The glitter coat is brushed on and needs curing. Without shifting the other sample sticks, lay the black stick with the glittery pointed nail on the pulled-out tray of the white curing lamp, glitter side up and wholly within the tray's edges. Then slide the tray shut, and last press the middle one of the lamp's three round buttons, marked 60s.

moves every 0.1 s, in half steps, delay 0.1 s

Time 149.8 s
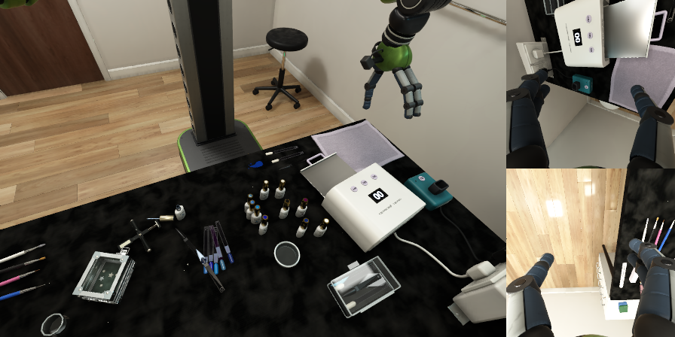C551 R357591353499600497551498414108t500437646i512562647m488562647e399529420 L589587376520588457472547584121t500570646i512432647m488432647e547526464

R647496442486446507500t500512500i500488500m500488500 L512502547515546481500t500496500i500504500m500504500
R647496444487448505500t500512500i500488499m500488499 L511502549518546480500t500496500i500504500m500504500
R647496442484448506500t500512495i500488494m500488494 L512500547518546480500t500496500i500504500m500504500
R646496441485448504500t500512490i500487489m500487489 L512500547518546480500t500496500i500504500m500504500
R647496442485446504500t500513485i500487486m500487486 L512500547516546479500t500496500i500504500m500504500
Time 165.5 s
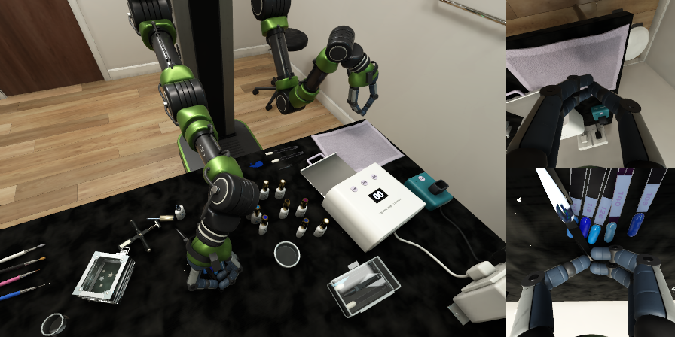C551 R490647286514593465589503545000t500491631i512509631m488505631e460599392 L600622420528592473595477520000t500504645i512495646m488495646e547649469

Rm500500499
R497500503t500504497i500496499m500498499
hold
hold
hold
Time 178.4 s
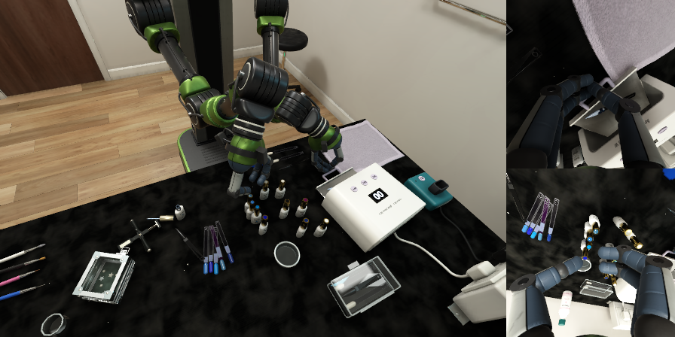C551 R507615331514598490557500582020t500481630i512518631m488518631e470615405 L568643371533594490592466481000t500504645i512495646m488495646e526642455

L526500461
L520500470
L518500475
L512500483
L506496492
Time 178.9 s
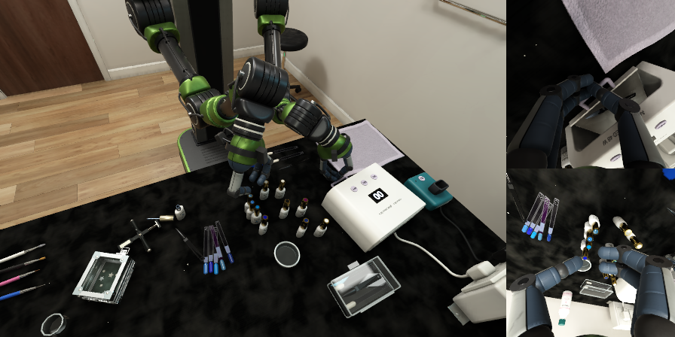C551 R507615331514598490557500582020t500481630i512518631m488518631e470615405 L572643364533594490592466481000t500503645i512495646m488495646e529636450

L498472504495498502500
L495446511489496506500
L494418513477490512500t500498499i500503499m500503499
L497400512469486519500i500502499
L499394506463482523500
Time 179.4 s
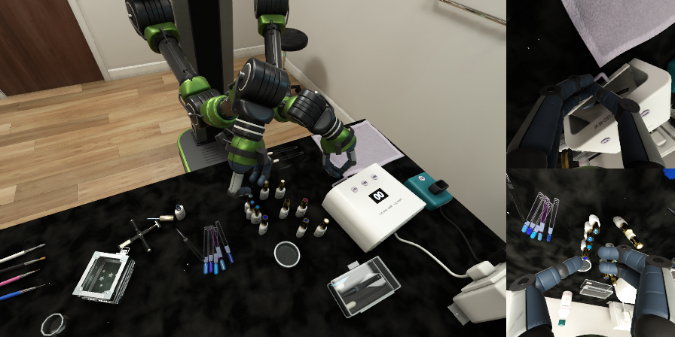C551 R507615331514598490557500582020t500481630i512518631m488518631e470615405 L572635364530594484594468486000t500503645i512495646m488495646e529635449

L506396496463480523500m500503499
L520412470468484518500i500503499
L536434444475488515500
L548458419t500499499i500501499m500501499
L552480409
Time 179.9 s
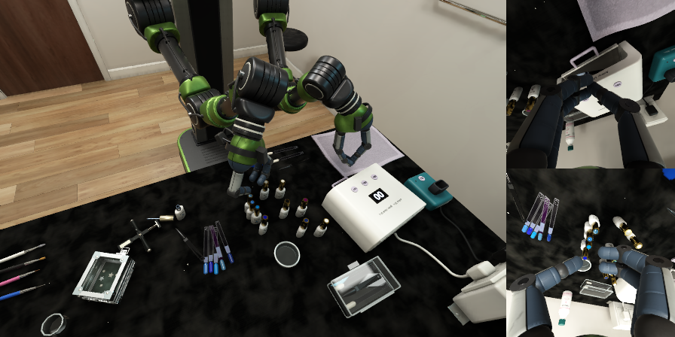C551 R507615331514598490557500582020t500481630i512518631m488518631e470615405 L575619360520592467598479501000t500503645i512495646m488495646e534628444

L549502417i500502499m500502499
L537518433t500498499
L525520459498500499500
hold
hold
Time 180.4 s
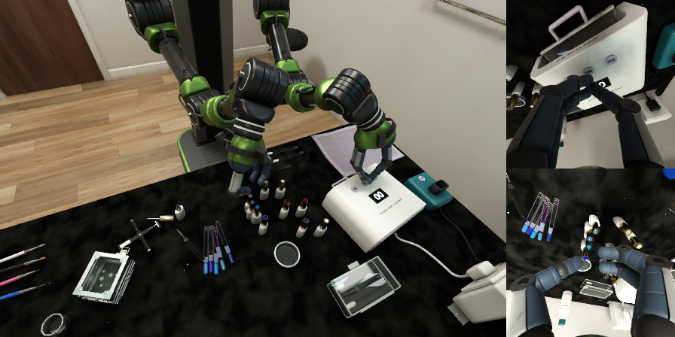C551 R507615331514598490557500582020t500481630i512518631m488518631e470615405 L583620346519592466598481503000t500504645i512495646m488495646e538615438

hold
hold
hold
L498506499
L498514499
L498520499500498500500
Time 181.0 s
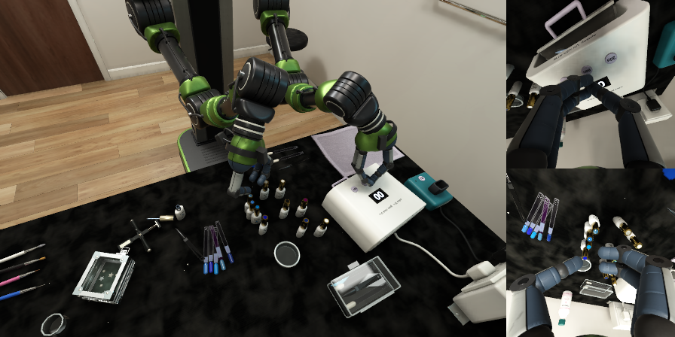C551 R507615331514598490557500582020t500481630i512518631m488518631e470615405 L583620345519592466598480503000t500504645i512495646m488495646e539615437

L499520502
hold
hold
L501494503
L501480503i500501500
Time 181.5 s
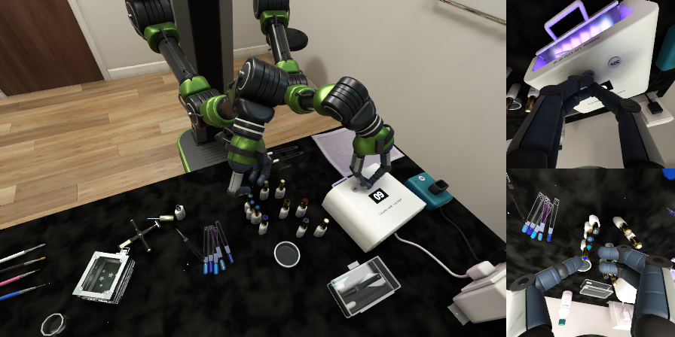C551 R507615331514598490557500582020t500481630i512518631m488518631e470615405 L583623345520592466598480504000t500504645i512496645m488495646e538616438

L501466503
L501456503
L499462502
hold
L499488502
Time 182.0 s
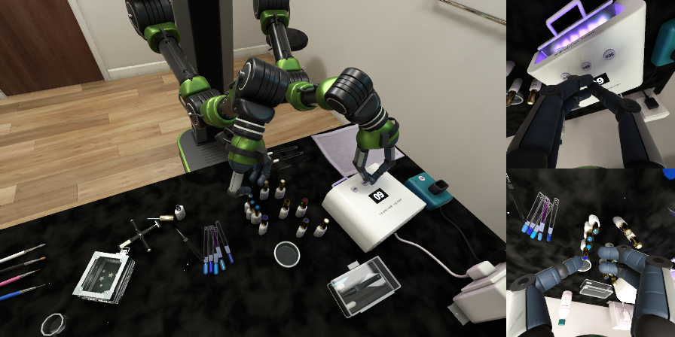C551 R507615331514598490557500582020t500481630i512518631m488518631e470615405 L583618345520592466598480504000t500504645i512495646m488495646e539613437

hold
hold
hold
L494480523t500501500i500499500m500499500
L489464548t500509501i500491501m500491501
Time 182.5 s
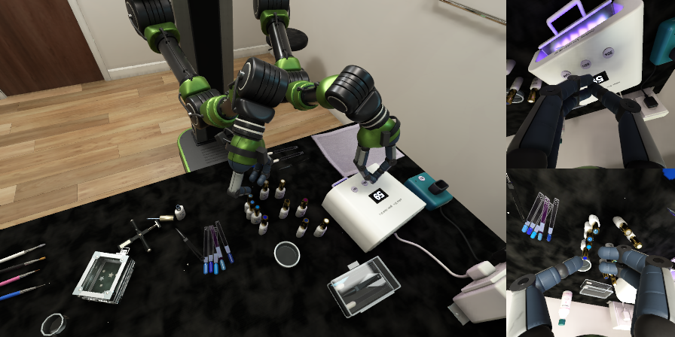C551 R507615331514598490557500582020t500481630i512518631m488518631e470615405 L583617345520592466598480504000t500504645i512495646m488495646e539613436

L484454578t500519501i500483501m500483501
L483458600t500521500i500481500m500481500
L483468615t500515500
L485478620t500507500
L486484612m500497500
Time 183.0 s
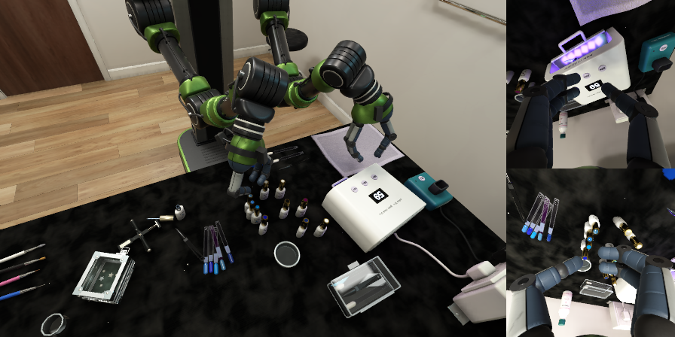C551 R507615331514598490557500582020t500481630i512518631m488518631e470615405 L581610360520592465598480504033t500526645i512476646m488476646e538620440

L489490596
L492492567
hold
hold
hold
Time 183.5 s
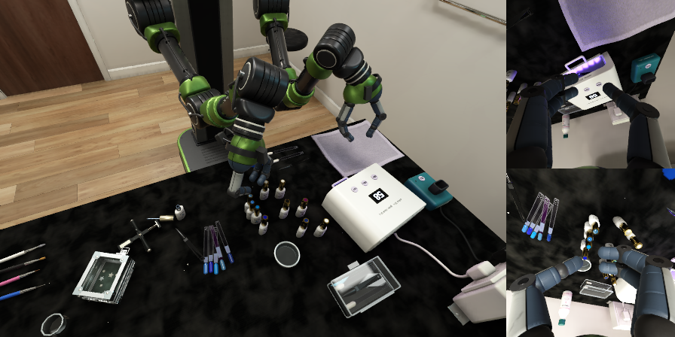C551 R507615331514598490557500582020t500481630i512518631m488518631e470615405 L579608375520592465598480504035t500527646i512474646m488474646e538628445

hold
hold
hold
hold
hold
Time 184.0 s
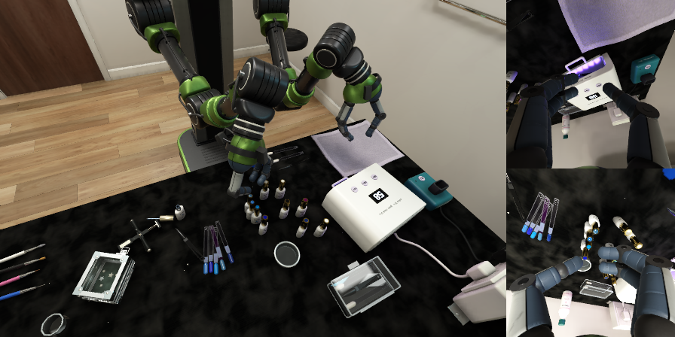C551 R507615331514598490557500582020t500481630i512518631m488518631e470615405 L579608375520592466598480504035t500527646i512474646m488474646e538628445

hold
hold
hold
hold
hold
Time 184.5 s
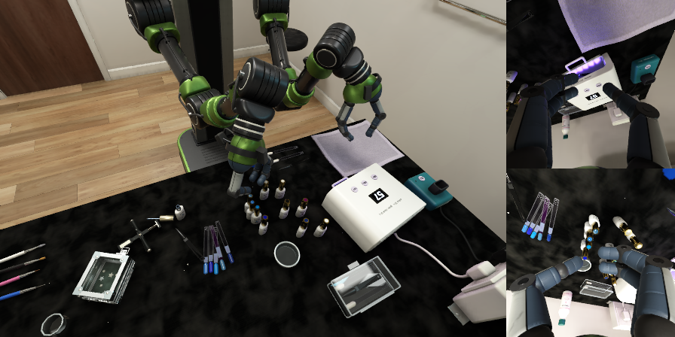C551 R507615331514598490557500582020t500481630i512518631m488518631e470615405 L579608375520592466598480504035t500527646i512474646m488474646e538628445

hold
hold
hold
hold
hold
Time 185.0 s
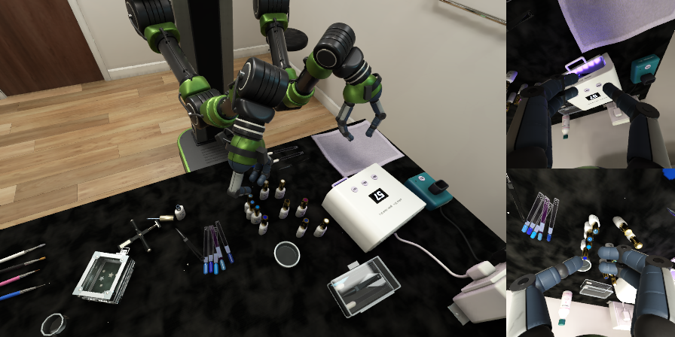C551 R507615331514598490557500582020t500481630i512518631m488518631e470615405 L579608375520592466598480504035t500527646i512474646m488474646e538628445

done
